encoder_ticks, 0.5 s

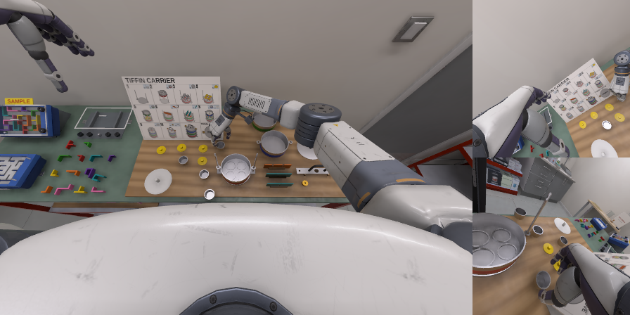R joints 65 1 -91 44 114 -70 -92, 524 71 85, -4 0 -100, -56 83 2, 38, tips 15 10 124, 15 83 126, 6 44 74, -10 40 66, -22 39 60. L joints 90 81 -53 125 85 -94 43, 434 341 510, 0 0 -100, -100 -1 0, 96, tips 15 12 123, 21 -106 124, 4 -106 125, -13 -107 122, -28 -104 102. Torso joints 877. Base. Head 0 63. Camera 113 0 719, 45 0 -89, 0 -100 0
2790,2059,1011,2548,3345,1257,1003,38,15,10,124,15,83,126,6,44,74,-10,40,66,-22,39,60,3077,2965,1440,3473,3020,983,2538,96,15,12,123,21,-106,124,4,-106,125,-13,-107,122,-28,-104,102,877,0,0,2048,2049,2766

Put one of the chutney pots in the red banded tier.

2765,2038,1013,2511,3322,1307,1007,38,15,11,124,15,83,125,6,43,74,-10,40,66,-21,39,60,3077,2966,1440,3473,3020,983,2537,96,15,12,123,21,-106,124,4,-106,125,-13,-107,122,-28,-104,102,877,0,0,2048,2049,2765
